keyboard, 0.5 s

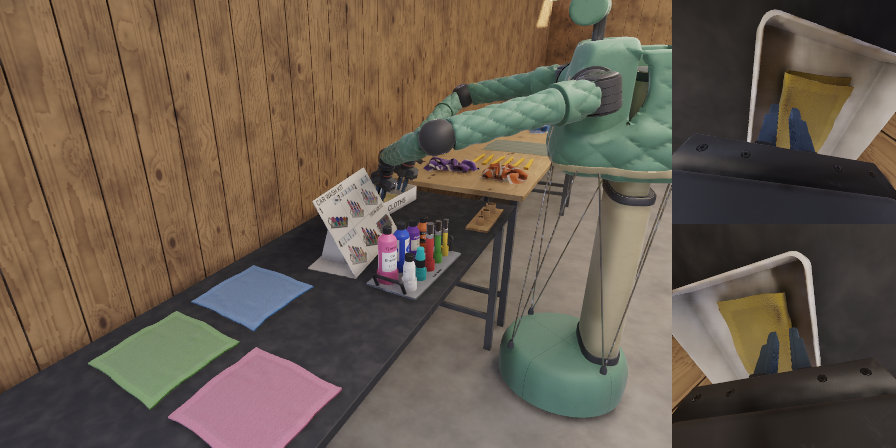R 276 699 2035, -19 97 16, 74 25 -62, 16. L 159 700 1895, -19 97 16, -74 -24 62, 16. Base. Camera 774, -2 39 92, 100 5 0

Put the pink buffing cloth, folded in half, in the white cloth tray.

R> d1 r28 s1 k1 l1 L> d1 r28 k1 l2
